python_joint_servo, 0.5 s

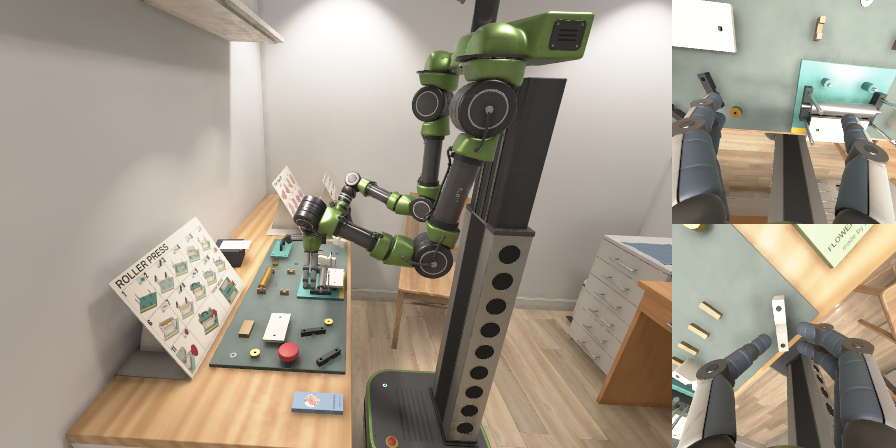R joints 35 -10 113 40 -94 103, 389 -352 929, 1 -1 -100, -68 -73 0, 28, tips 0 -23 145, 12 22 146, -12 22 146. L joints -6 3 109 41 -102 108, 472 109 987, 1 -1 -100, 0 -100 1, 126, tips 0 75 146, 12 -74 147, -12 -74 147. Torso joints 750. Base. Camera 378 1008 1510, 2 -93 -37, -100 -4 3
right.servo_j([0.615, -0.174, 1.964, 0.695, -1.646, 1.805])
right.gripper.move(0.028)
right.move_thumb(0.000, -0.023, 0.145)
right.move_index(0.012, 0.022, 0.146)
right.move_middle(-0.012, 0.022, 0.146)
left.servo_j([-0.100, 0.054, 1.894, 0.721, -1.786, 1.888])
left.gripper.move(0.126)
left.move_thumb(0.000, 0.075, 0.146)
left.move_index(0.012, -0.074, 0.147)
left.move_middle(-0.012, -0.074, 0.147)
torso.move(0.750)
base.move(0.000, 0.000, 0.000)

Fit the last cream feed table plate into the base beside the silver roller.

right.move_thumb(0.000, -0.022, 0.145)
left.servo_j([0.142, 0.241, 1.502, 0.710, -1.788, 1.569])
